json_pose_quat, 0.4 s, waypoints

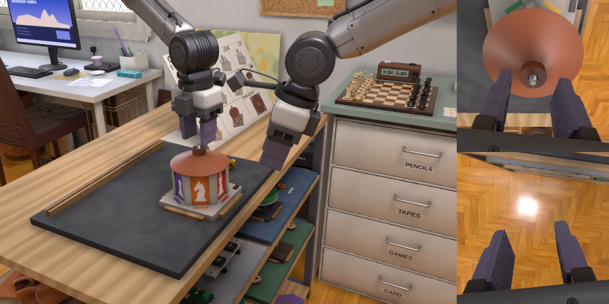R 255 -78 207, -14 27 -95, 88 47 1, 44. L 297 131 176, 0 0 -100, 0 -100 0, 42. Base. Camera -287 -407 513, 71 56 -43, 61 -79 -2
{"right": {"position": [0.255, -0.078, 0.207], "rotation": [0.131, -0.510, -0.846, -0.084], "gripper": 0.044}, "left": {"position": [0.297, 0.131, 0.176], "rotation": [0.000, 1.000, 0.001, 0.001], "gripper": 0.042}, "base": [0.000, 0.000, 0.000]}

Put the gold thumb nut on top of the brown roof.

{"right": {"position": [0.255, -0.078, 0.206], "rotation": [0.125, -0.382, -0.914, -0.060]}, "left": {"position": [0.345, 0.140, 0.166], "rotation": [0.000, 1.000, 0.019, 0.001]}}
